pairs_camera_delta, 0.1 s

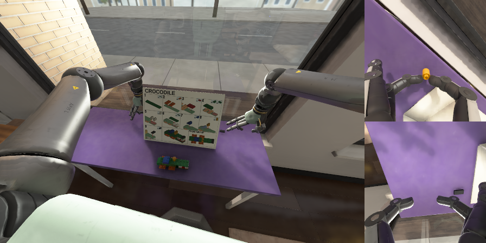R 354 52 666, 0 68 73, -98 -16 15, 43, tips 0 -31 129, 23 102 129, 0 29 130, -23 102 129. L -259 -60 835, -1 68 73, 89 -33 32, 9, tips 0 16 129, 23 -91 139, 0 -12 130, -23 -91 139. Base. Camera 610, 0 -68 -74

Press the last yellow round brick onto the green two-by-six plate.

R: position x=+0 y=+0 z=+0 thumb thumb_x=+0 thumb_y=+0 thumb_z=+0 index index_x=+0 index_y=+0 index_z=+0 middle middle_x=+0 middle_y=+0 middle_z=+0 ring ring_x=+0 ring_y=+0 ring_z=+0 | L: position x=+0 y=-3 z=-3 rotation rx=-0.1 ry=+0.0 rz=+0.0 grip=-9 thumb thumb_x=+0 thumb_y=-3 thumb_z=-2 index index_x=+0 index_y=+0 index_z=-1 middle middle_x=+0 middle_y=+4 middle_z=-2 ring ring_x=+0 ring_y=+1 ring_z=+0 | base forward=+0 left=+0 turn_left=+0.0
